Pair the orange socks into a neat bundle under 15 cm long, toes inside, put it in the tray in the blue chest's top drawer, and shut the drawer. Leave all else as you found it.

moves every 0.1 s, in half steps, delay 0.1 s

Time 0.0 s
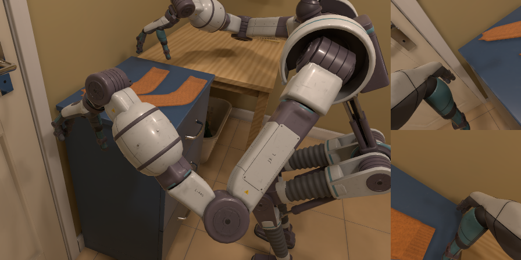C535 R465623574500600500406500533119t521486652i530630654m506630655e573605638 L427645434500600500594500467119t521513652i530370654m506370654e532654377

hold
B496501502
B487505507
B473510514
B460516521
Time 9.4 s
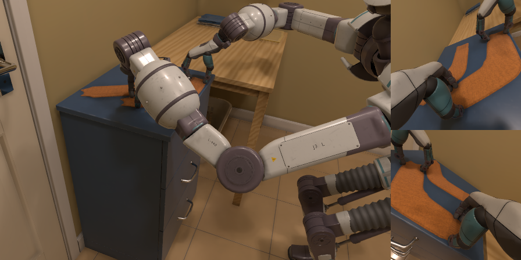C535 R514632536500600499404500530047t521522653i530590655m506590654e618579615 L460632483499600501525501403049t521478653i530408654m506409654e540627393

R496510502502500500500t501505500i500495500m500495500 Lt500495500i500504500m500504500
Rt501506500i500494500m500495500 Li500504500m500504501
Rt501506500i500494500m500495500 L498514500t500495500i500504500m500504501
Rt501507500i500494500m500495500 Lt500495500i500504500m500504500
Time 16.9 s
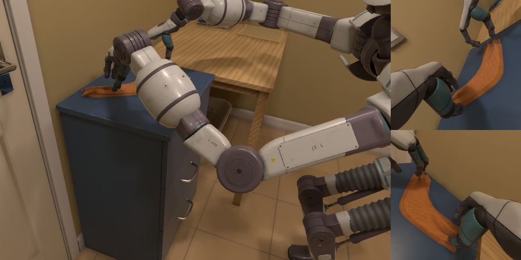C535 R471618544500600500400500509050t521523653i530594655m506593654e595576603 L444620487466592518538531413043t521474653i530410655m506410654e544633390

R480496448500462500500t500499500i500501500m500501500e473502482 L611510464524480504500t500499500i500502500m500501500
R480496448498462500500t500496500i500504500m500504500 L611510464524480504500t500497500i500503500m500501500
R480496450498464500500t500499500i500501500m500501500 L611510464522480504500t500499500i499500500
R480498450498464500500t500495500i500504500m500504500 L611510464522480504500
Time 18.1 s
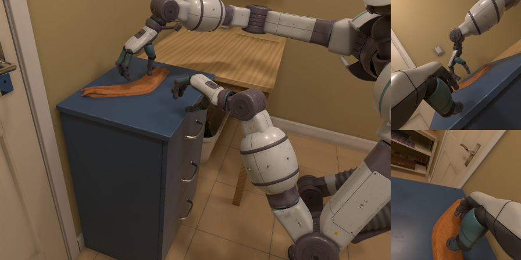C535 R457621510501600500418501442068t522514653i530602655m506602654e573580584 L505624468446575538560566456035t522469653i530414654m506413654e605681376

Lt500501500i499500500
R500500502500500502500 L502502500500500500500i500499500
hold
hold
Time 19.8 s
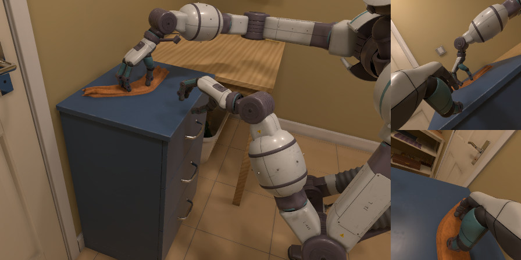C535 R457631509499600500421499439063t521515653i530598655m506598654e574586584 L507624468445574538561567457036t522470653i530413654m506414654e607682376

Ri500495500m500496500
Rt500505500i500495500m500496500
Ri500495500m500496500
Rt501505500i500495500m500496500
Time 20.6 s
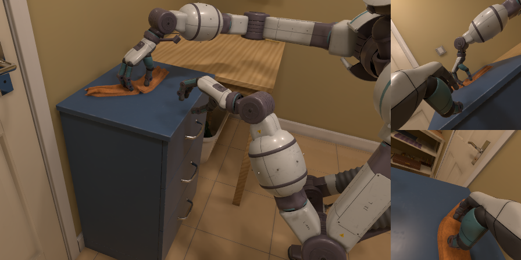C535 R457631510499600500421500439048t521521653i529589655m506589654e574586583 L507624468445574538561567457036t522470653i530413654m506414654e607682376

Rt500505500i500495500m500495500
Rt501505500i500495500m500496500
Rt501506500i500495500m500496500
Ri500495500m500496500
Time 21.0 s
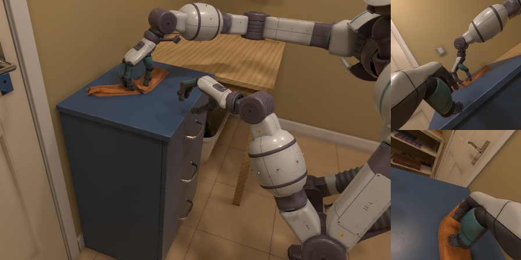C535 R457631509499600500421500439039t521524653i529583655m506583654e574586583 L507624468445574538561567457036t522470653i530413654m506414654e607682376

Rt500506500i500495500m500496500
Rt500506500i500495500m500496500
Rt500506500i500495500m500496501
R500514502t501506500i501494500m500496501
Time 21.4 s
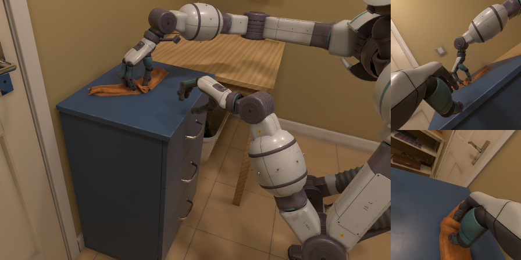C535 R457631509500600500421500439029t521529653i529577655m506578654e574586583 L507624468445574538561567457036t522470653i530413654m506414654e607682376

Rt501507500i501494500m500495500
Rt501507500i500494500m500495500
Rt500507500i500494500m500495500
Rt500507500i500494500m500495500
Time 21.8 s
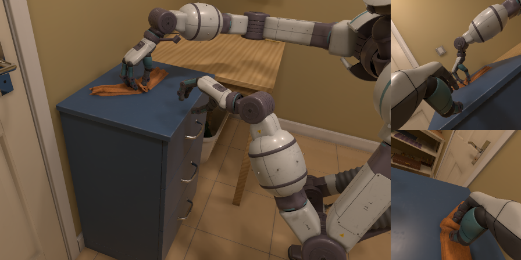C535 R457631510499600500421500439017t521534654i530571655m506572654e574586583 L507624468445574538561567457036t522470653i530413654m506414654e607682376

Rt500507500i500493500m500495500
Rt500508499i500493499m500495500
Rt501508499i500494499m500495500
R500514500t501503499m500495500
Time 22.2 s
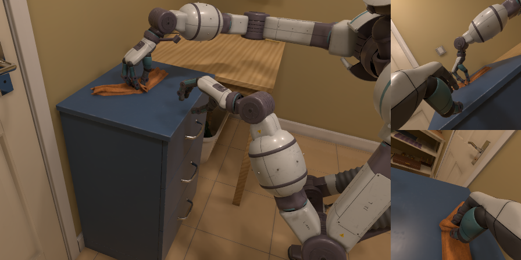C535 R457631510500600500421500439007t521539654i530565656m506568655e574586583 L507624468445574538561567457036t522470653i530413654m506414654e607682376

Ri500497499m500494500
Rt501510498i499494498m500498499
R500514502t502521494i499487495m500496497
Rt504531490i498481492m501493495
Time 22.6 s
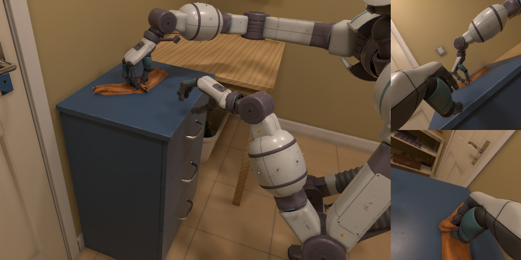C535 R457631509500600500421500439004t520539654i530563655m506563655e574586583 L507624468445574538561567457036t522470653i530413654m506414654e607682376

Rt504533488i499479491m501491495
hold
Ri493483492
Ri499480491
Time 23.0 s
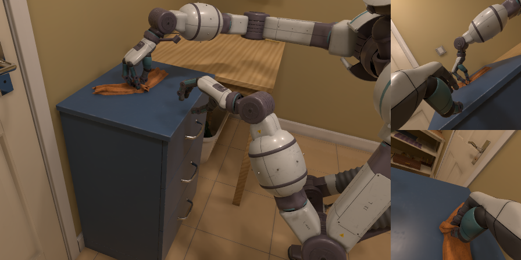C535 R457631509500600500421500439001t519541654i531562655m506564654e574586583 L507624468445574538561567457036t522470653i530413654m506414654e607682376

Rt506533488
hold
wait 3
Le497498492
Le484486467
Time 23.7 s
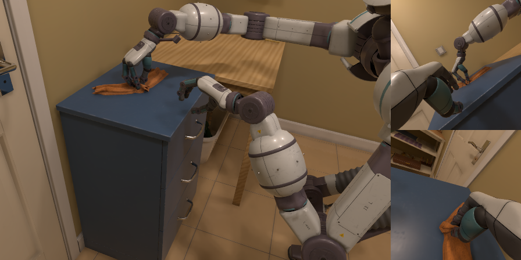C535 R457631509500600500421500439001t519541654i529562655m506564654e574586583 L507624468445574538561567457036t522470653i530413654m506414654e607682376

Le472476442
Le465468429
Le465464431
Le465462433
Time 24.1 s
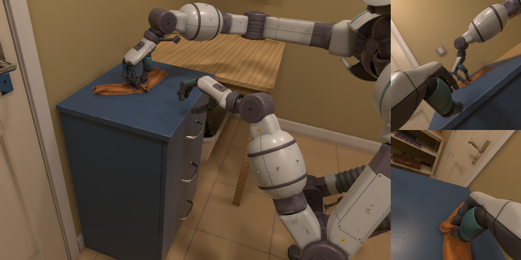C535 R457631509500600500421500439001t519541654i529562655m506564654e574586583 L507624468445574538561567457036t522470653i530413654m506414654e601676364

L498502502e465460435
Le464458437
Le464456441
Le466454443
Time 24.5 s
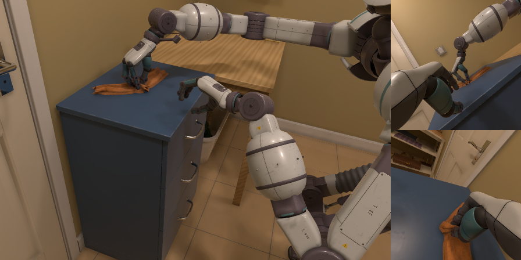C535 R457631509500600500421500439001t519541654i529562655m506564654e574586583 L507624468445574538561567457036t522470653i530413654m506414654e596670354

Le466452447
R498506502 L502504502502500500500e475460456
R498476502 L523522514506496506500e519506489
R500440504 L548540528509492513500
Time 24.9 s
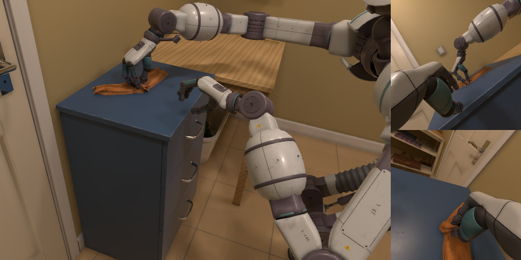C535 R457630510500600500421500439001t519541654i529562655m506564654e574586583 L508625468443573538560568459036t522470653i530413654m506414654e591662344

R511408513 L573556539513488519500
R524396522e515454521 L583560542514484523500e655594571
R534400529e520454526 L581568546514482525500e675586579
R536404529e524456528 L571576549512482523500e686572590
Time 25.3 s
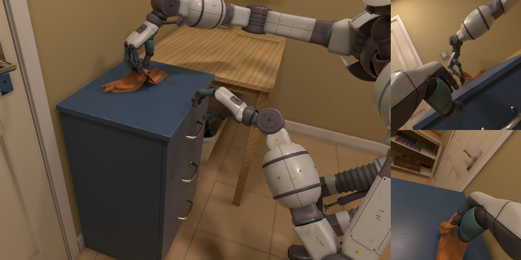C535 R460613513499600500421500439001t519541654i529562655m506564654e575580586 L521635476432562539554578469036t522470653i530413654m506414654e610675353

R536414531498500498500e524464526 L555588550509484519500e685558598
R534418531e522466522 L540594551507488515500e671538603
R528430526e519470517 L525598548505490510500e634522588
R521448518 L517596543503490508500e578508556
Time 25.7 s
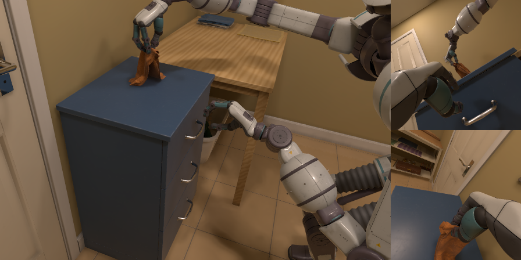C535 R468594519500600500421499439001t519541654i529562655m506564654e581571592 L531654486421550535546586480036t522470653i530413654m506414654e651688375

R509472509 L510580535502492506500e524502522
R502492502 L508558527502494504500e494500500
L503532514e486500495
L502512506
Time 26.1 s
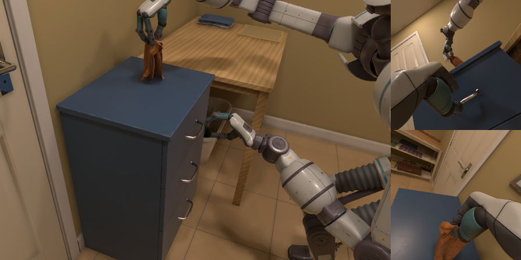C535 R469591520500600500421500439001t519541654i529562655m506564654e582569593 L532666492418547532544588484036t522470653i530413654m506414654e653688378

hold
hold
R500500500
hold
hold
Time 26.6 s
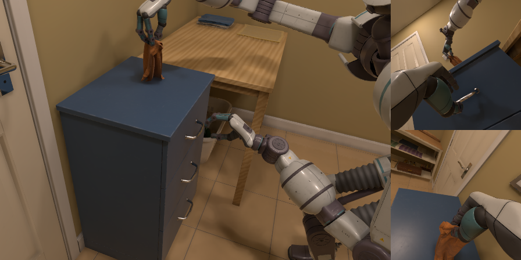C535 R469591520500600500421500439001t519541654i529562655m506564654e582569593 L532666492418547532544588483036t522470653i530413654m506414654e653688378

L498500498
hold
hold
hold
R508506475504498496500 L481510509500500502500
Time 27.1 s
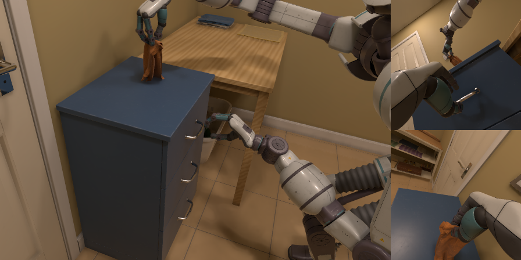C535 R469591520500600500421500439001t519541654i529562655m506564654e582569593 L532666492418547532544588483036t522470653i530413654m506414654e653688378

R518514449506498494500 L465522515e469504514
R519522427511500491500 L457528519e446504504
R515526427511500491500 L461524515e435500489
R501530426513500489500 L465520513e446498494
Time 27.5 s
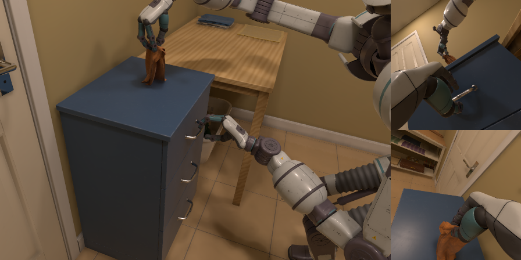C535 R473595509505600506421507439001t519541654i529562655m506564654e577568588 L525671495417546532543589483036t522470653i530413654m506414654e644688379

R487540431513500487500 L471516512t500499500m500501500
R473546436513500487500 L481512509t500495500i500504500m500505500
R462550443513500489500 L492504503500502500500
R458550445513500489500 Li500504500m500505500
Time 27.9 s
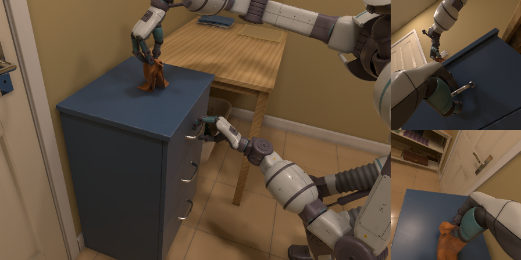C535 R469603496514598514422520440001t519541654i529562655m506564654e566567575 L520673497417547532543589483029t522467653i530416654m506418654e639688380

R458550445513500489500e448498422 Lt499496500i500504500m500505500
R460550447513500491500e452496422 Li500504500m500505500
R459548453513500491500 Lt500497500i500504500m500505500
R461546457513500491500 Lt500496500i500504500m500505500
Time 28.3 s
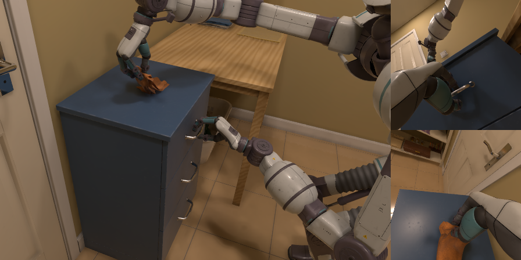C535 R461613486522595523424531442001t519541654i529562655m506564654e556567559 L521673497417546532543589483020t521463653i530421654m506423654e639688379

R463546461511500491500 Lt500496500i500504500m500505500
R464544465511500493500 Lt500496500i500504500m500505500
R466544467511500493500 Lt500496500i500504500m500505500
R468538470511498493500 Lt500496500i500504500m500505500
